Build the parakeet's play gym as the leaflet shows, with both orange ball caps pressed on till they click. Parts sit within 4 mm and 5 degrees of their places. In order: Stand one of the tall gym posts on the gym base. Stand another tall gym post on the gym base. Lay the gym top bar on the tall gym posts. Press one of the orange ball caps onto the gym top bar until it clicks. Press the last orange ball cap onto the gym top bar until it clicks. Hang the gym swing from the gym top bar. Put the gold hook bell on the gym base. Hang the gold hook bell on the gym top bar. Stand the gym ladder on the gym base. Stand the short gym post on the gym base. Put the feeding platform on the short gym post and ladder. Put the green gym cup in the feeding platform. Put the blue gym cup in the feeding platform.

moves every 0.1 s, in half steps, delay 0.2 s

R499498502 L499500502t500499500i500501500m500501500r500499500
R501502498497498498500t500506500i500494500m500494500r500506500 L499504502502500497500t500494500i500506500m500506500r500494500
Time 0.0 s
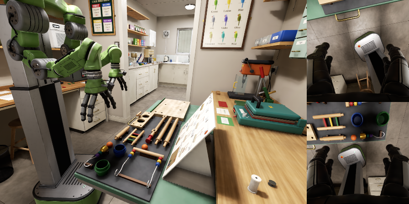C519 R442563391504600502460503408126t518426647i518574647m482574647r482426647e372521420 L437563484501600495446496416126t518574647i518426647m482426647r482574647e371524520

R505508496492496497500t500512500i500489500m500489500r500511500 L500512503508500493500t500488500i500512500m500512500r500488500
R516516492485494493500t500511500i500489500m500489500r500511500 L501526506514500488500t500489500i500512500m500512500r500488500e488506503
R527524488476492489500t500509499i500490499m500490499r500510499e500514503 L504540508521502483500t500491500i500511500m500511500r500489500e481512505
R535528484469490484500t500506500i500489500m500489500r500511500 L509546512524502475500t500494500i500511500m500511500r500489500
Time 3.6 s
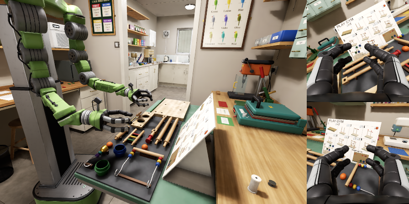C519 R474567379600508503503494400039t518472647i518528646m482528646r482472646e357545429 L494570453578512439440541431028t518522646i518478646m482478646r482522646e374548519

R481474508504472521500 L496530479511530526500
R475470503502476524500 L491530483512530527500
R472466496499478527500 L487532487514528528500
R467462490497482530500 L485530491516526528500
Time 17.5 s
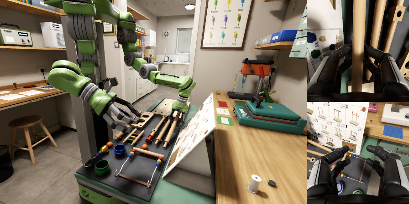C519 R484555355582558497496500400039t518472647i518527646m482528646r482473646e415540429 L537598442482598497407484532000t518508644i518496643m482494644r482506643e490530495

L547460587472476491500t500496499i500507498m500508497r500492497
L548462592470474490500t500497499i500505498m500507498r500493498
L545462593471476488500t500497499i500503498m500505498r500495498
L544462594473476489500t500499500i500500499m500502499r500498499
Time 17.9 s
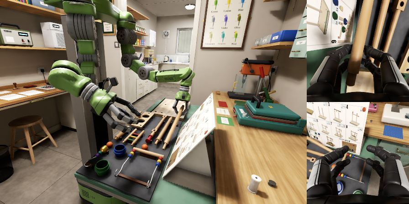C519 R484555355582558497496500400039t518472647i518527646m482528646r482473646e415540429 L547589458490597476402495519000t518509644i518496644m482494644r482506644e485535510

L542462593471476488500t500500501i500498501m500501500r500499500
L539462593471476488500t500503502i500493503m500494502r500506502
L538462595473476486500i500493503
L526472568480482490500
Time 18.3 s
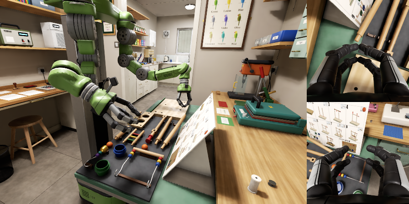C519 R484555355582558497496500400039t518472647i518527646m482528646r482473646e415540429 L556581476504590456400505501000t518509646i518493645m482492645r482507645e480538523

Lm500498501
Lt500501500
hold
Lt500504500i500497500m500497500r500503500
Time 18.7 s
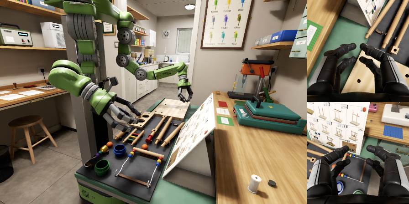C519 R484555356582558497496500400039t518472647i518527646m482528646r482473646e415540429 L560577485512585449401510493007t518512646i518488647m482488647r482512646e477539527

L491502488503504500500t500509500i500491500m500491500r500509500
L482506471506508499500t500510500i500490500m500490500r500510500
L470510444513512500500
L461516420518516499500
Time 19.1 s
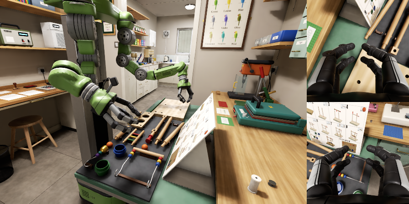C519 R484555355582558497496500400039t518472647i518527646m482528646r482473646e415540429 L558578482511586451401510496022t518520646i518482647m482481647r482518646e477539526

L455520405521520499500
L454520399523522500500
L454520399524524501500
L454520399523524500500
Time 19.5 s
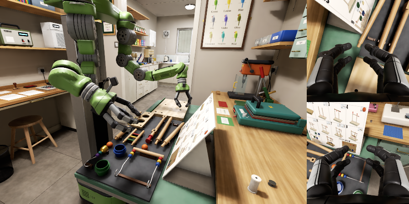C519 R484555355582558497496500400039t518472647i518527646m482528646r482473646e415540429 L550583464505593463401510511029t518523646i518478647m482478647r482522646e477538518

L451522399522524501500
L451522399522524501500
L454520399520524500500
L453520401517524501500
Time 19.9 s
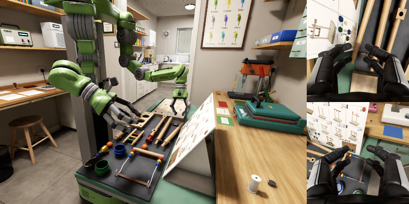C519 R484555355582558497496500400039t518472647i518527646m482528646r482473646e415540429 L540588443499598479404505529029t518523646i518478647m482478647r482522646e481534505

L455518405516524499500
Re501498498 L457516414513524500500e510474425
L468510437508518499500
L478506463504510498500
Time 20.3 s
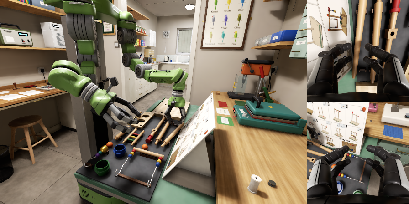C519 R484555355582558497496500400039t518472647i518527646m482528646r482473646e415539429 L531592423497600492411501546029t518523646i518478647m482478647r482522646e484528488

L489500484500504500500
hold
L500498503
hold
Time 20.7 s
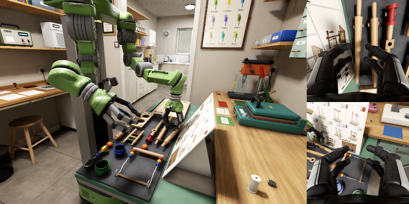C519 R484555355582558497496500400039t518472647i518527646m482528646r482473646e415539430 L528593418496600495413499550029t518523646i518478647m482478647r482522646e484526483

L499500502
L499508502
L500516503
L499528504
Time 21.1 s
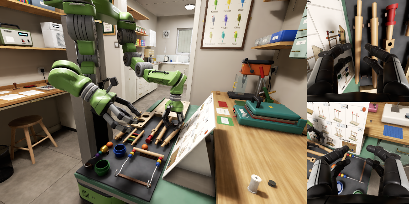C519 R484555355582558497496500400039t518472647i518527646m482528646r482473646e415539429 L528594418496600494413500550029t518523646i518478647m482478647r482522646e484526483

L501536506
L500540503
L502538501498502499500
L499532502
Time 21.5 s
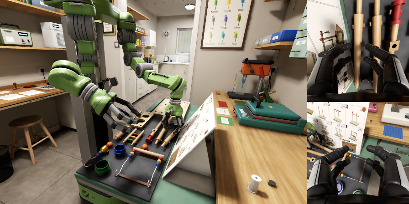C519 R484555355582558497496500400039t518472647i518527646m482528646r482473646e415539430 L528602418496600494413499550029t518523646i518478647m482478647r482522646e485527483

L499524502
L496518502
L497512500
L499504502
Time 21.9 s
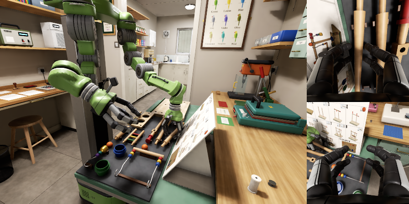C519 R484555355582558497496500400039t518472647i518527646m482528646r482473646e415539430 L528607418496600494414500550029t518523646i518478647m482478647r482522646e485528482

hold
hold
L496498499
L494498495500498500500m500499500
L493498492
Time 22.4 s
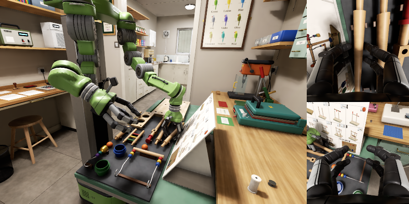C519 R484555355582558497496500400039t518472647i518527646m482528646r482473646e415539430 L528608417497600494414500550029t518523646i518478647m482478647r482522646e485528482

L493498492
hold
L497498500
hold
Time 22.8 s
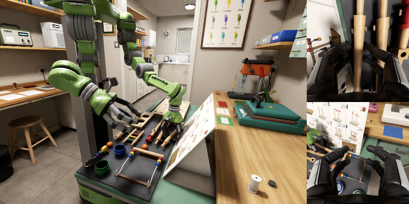C519 R484555355582558497496500400039t518472647i518527646m482528646r482473646e415539430 L527608416496600494413500550029t518523646i518478647m482477647r482522646e485527481

hold
Lt500495500i500506500m500506500r500495500
Lt500489500m500511500r500490500
Lm500505500
Lt500501500i500506500m500505500r500501500
Lt500496498i500505498m500506498r500495498
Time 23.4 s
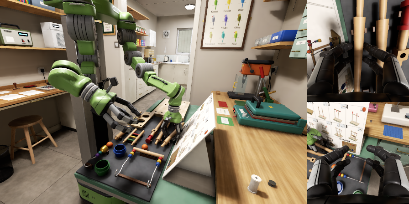C519 R484555355582558497496500400039t518472647i518527646m482528646r482473646e415539430 L527608416496600494413500550019t518517647i518482647m482483647r482518647e485527481

Lt500490496i500513495m500515494r500487495
Lt500483494i500519492m500521491r500478491
Lt500482493i500520491m500522490r500477490
Lt500483493i500520491
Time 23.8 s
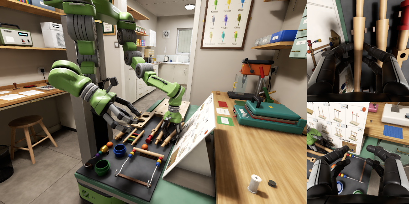C519 R484555355582558497496500400039t518472647i518527646m482528646r482473646e415539429 L527608416496600494413500550017t518517647i518484646m482484647r482517647e485527481

hold
Lt500484493m500522490
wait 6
L499490502
L500482503
L500468507
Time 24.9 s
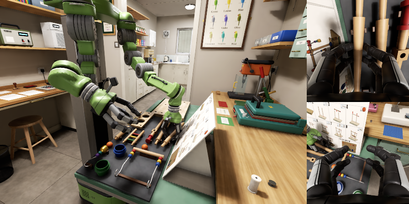C519 R484555355582558497496500400039t518472647i518527646m482528646r482473646e415539430 L527607416496600494413500550016t518516647i518484646m482484646r482516647e485527481

L503454512498498499500
L511442526494492498500
L518440542490486497500
L530442563484480498500
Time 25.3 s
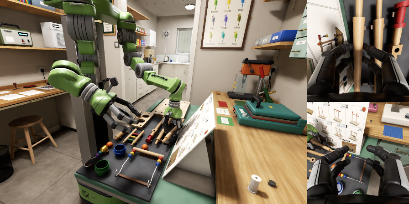C519 R484555355582558497496500400039t518472647i518527646m482528646r482473646e415539430 L528599418498600492412502548016t518516647i518484646m482484646r482516646e483528485

L538446579480476497500
L543448588477474497500
L543448591475472496500
L545446593474474495500
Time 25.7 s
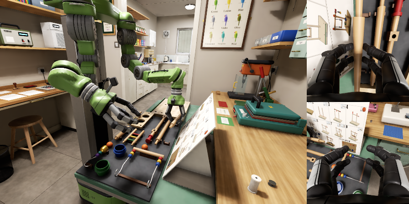C519 R484555355582558497496500400039t518472647i518527646m482528646r482473646e415539429 L535587432502597477406510532016t518516647i518484646m482484646r482516646e479534500

L542448593473474492500
L541448594473476492500
L540448596472476491500
L540448596472478491500
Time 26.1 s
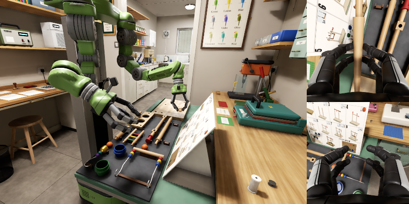C519 R484555355582558497496500400039t518472647i518527646m482528646r482473646e415539429 L545576450513591460402519512016t518516647i518484646m482484646r482516646e473537515

L538450595472478491500
L537452596470478490500
L534454597470480490500
L533456598470480490500
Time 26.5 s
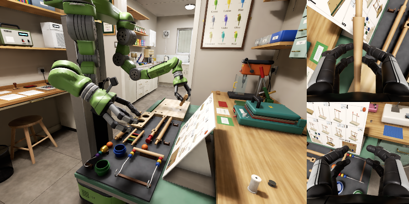C519 R484555355582558497496500400039t518472647i518527646m482528646r482473646e415539429 L553565469526579445404526491016t518516647i518484646m482484646r482516646e467539525

L532458600469480488500
L532460600469480488500
L529464600469482488500
L528466602469482488500
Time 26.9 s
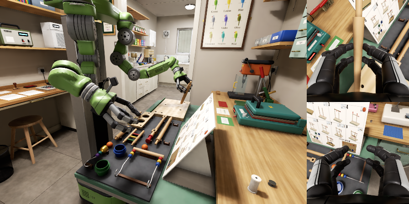C519 R484555355582558497496500400039t518472647i518527646m482528646r482473646e415539429 L561556489540563433408528472016t518516647i518484646m482484646r482516646e462540530

L525470602467482490500
L524472604467480490500
L522476605467480490500
L520484606469480491500
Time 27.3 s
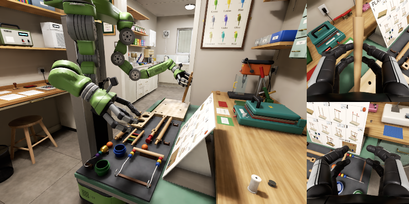C519 R484555355582558497496500400039t518472647i518527646m482528646r482473646e415539429 L567549510553542427415526454016t518516647i518484646m482484646r482516646e462541534

L518486607469480491500
L516492608469478494500
L514496609469476494500
L511502607472474494500
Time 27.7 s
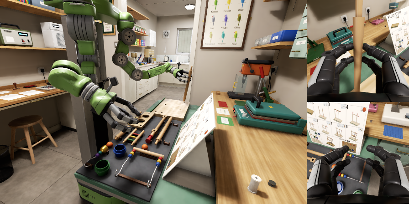C519 R484555355582558497496500400039t518472647i518527646m482528646r482473646e415539429 L572545533565522428424518437016t518516647i518484646m482484646r482516646e465542539

L510508606472474494500
L508512602475472493500
L507514593478474496500
L502512570484480498500
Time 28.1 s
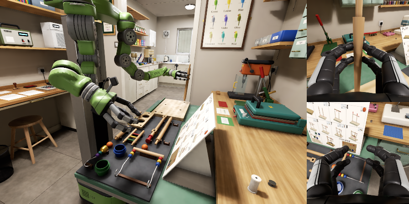C519 R484555356582558497496500400039t518472647i518527646m482528646r482473646e415539429 L575547558580504440440505420016t518516647i518484646m482484646r482516646e467543545

L502508544491486498500
L500506520496492499500
hold
L497498500500498500500
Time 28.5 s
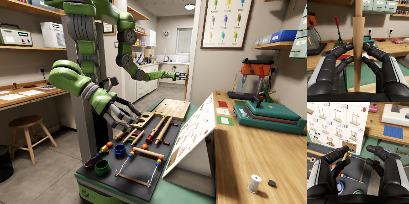C519 R484555356582558497496500400039t518472647i518527646m482528646r482473646e415539429 L576548567584499446446500416016t518516647i518484646m482484646r482516646e467544547

hold
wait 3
L497498498
L498498496
hold
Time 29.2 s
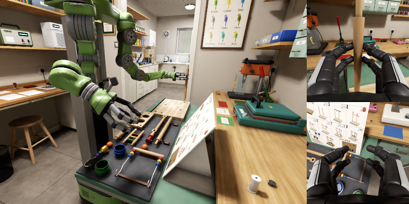C519 R484555356582558497496500400039t518472647i518527646m482528646r482473646e415539429 L576548567585499447447500415016t518516647i518484646m482484646r482516646e467544547

hold
hold
L497502500
L497506500
L498510499
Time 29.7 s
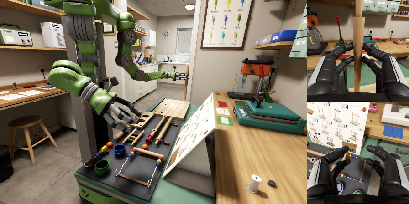C519 R484555356582558497496500400039t518472647i518527646m482528646r482473646e415539429 L576548566585499447447500415016t518516647i518484646m482484646r482516646e467544547

L498510499
L498510499
L497510500
L497510500
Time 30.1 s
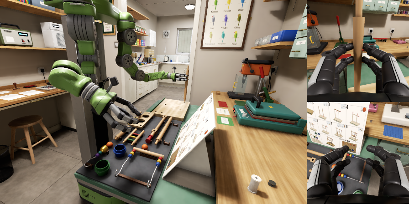C519 R484555356582558497496500400039t518472647i518527646m482528646r482473646e415539429 L576551566585499447447500415016t518516647i518484646m482484646r482516646e467544547

L497510500
L498508499
L498508499
L497510500
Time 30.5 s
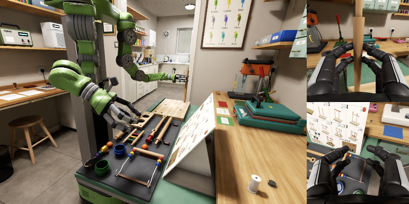C519 R484555356582558497496500400039t518472647i518527646m482528646r482473646e415539429 L576553566585499447447500415016t518516647i518484646m482484646r482516646e467545547

L497510500
L497510500
L497510500
L497510500
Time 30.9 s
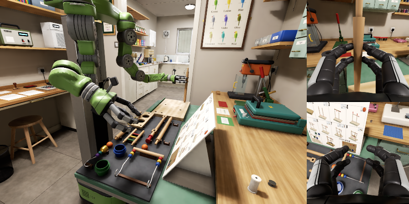C519 R484555356582558497496500400039t518472647i518527646m482528646r482473646e415539429 L576555566585499447447500415016t518516647i518484646m482484646r482516646e467545547

L499510502
L500508500
L498504499
L497504500
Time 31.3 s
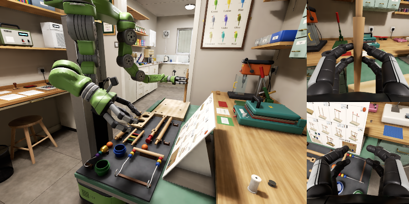C519 R484555356582558497496500400039t518472647i518527646m482528646r482473646e415539429 L576558566585499447447500415016t518516647i518484646m482484646r482516646e467545547

L497504500
hold
hold
Lt500489496i500514495m500514495r500485494
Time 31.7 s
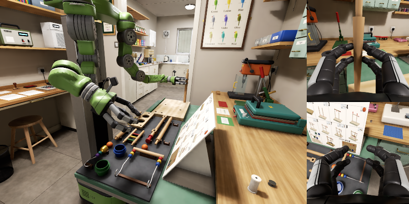C519 R484555355582558497496500400039t518472647i518527646m482528646r482473646e415539429 L576558566585499447447500415016t519516647i518484646m482484646r482516646e468545547

L497502500t500497499i500503499m500504499r500496499
L497500500t500501500i500499500m500499500r500501500
Lt500501500i500499500m500499500r500501500
L498498499t500502500i500499500m500499500r500502500
Lt500502500i500498500m500498500r500502500
Lt500507500i500494500m500493500r500507500
Lt500507500i500493500m500492500r500507500
Li500494500
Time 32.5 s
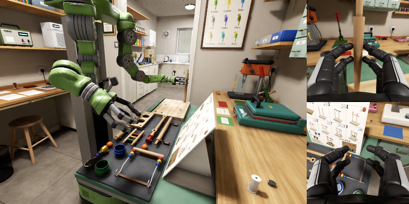C519 R484555356582558497496500400039t518472647i518527646m482528646r482473646e415539429 L576558566585499447447500415025t519521647i518480647m482480647r482521647e467545547

hold
L496498502t500498499i500501499m500502499r500499499
L491498505t500494498i500508498m500508498r500492498
L483498509t500497500i500503500m500503500r500497500
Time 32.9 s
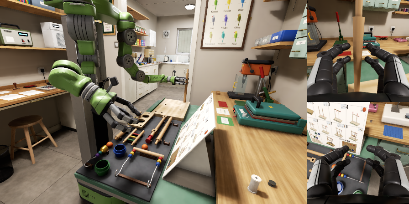C519 R484555356582558497496500400039t518472647i518527646m482528646r482473646e415539429 L576558566585499447447500415035t519526647i518475647m482474647r482525647e467545547

L471498515501502498500t500497499i500504499m500505499r500495499
L458500516506504499500t500492498i500511497m500512497r500489497
L455502503510508503500t500500501i500499500m500499500r500501500
L459506484515514507500
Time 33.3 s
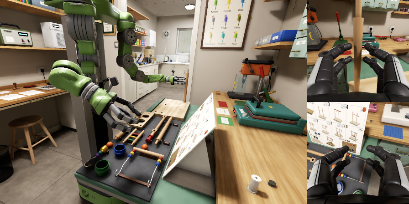C519 R484555356582558497496500400039t518472647i518527646m482528646r482473646e415539429 L570558569584500446446502416022t519520645i518482645m482482645r482518645e465546547

L469508461524520508500i500493502m500493502
L478510443527524511500t500502500r500503501
L483510434530526510500
L482512431530526510500
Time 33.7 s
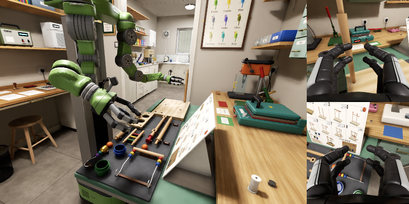C519 R484555356582558497496500400039t518472647i518527646m482528646r482473646e415539429 L564560562577514437436511424027t519522647i518478646m482479646r482522646e463545545

L482512428530524513500
L483512427530524513500
L483512424530524513500
L482514421529524512500
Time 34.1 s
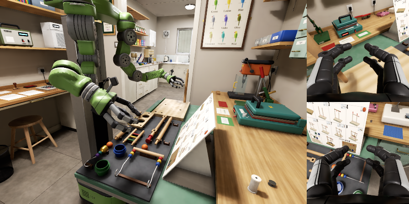C519 R484555356582558497496500400039t518472647i518527646m482528646r482473646e415539429 L560564547563534431423520439028t519522647i518478646m482478646r482522646e461544540

L482516418529524512500
L483518417530524513500
L482518415531524512500
L481518413531522512500
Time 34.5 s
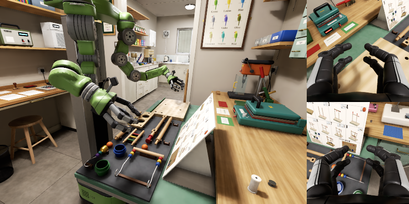C519 R484555355582558497496500400039t518472647i518527646m482528646r482473646e415539429 L556568529548554431412523458028t519522647i518478646m482478646r482522646e459543536

L479520409530522513500
L479520406530522513500
L476522406530522513500
L476522406530522513500
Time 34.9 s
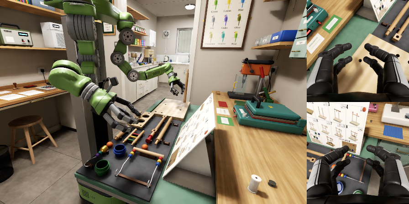C519 R484555355582558497496500400039t518472647i518527646m482528646r482473646e415539429 L552573511531573439405523478028t519522647i518478646m482478646r482522646e458543532

L473524404530522513500
L471524402530522510500
L469526403530522510500
L466526403531522512500
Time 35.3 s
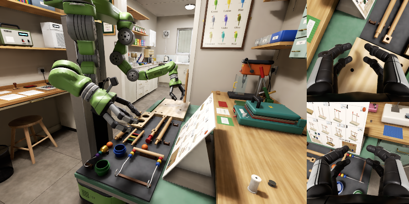C519 R484555355582558497496500400039t518472647i518527646m482528646r482473646e415539429 L545580488514589456401516500028t519522647i518478646m482478646r482522646e461541529

L461526402531522512500
L460526404530522510500
L457526404530522510500
L453526406531522509500e535488438
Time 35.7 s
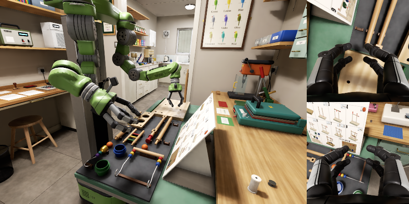C519 R484555355582558497496500400039t518472647i518527646m482528646r482473646e415539429 L538585471503596474402507516028t519522647i518478646m482478646r482522646e468539521

L451526412530522508500e528488434
L452526421528520506500e524484433
Re500496500 L465516440519514505500e519484446
L474512462513510503500
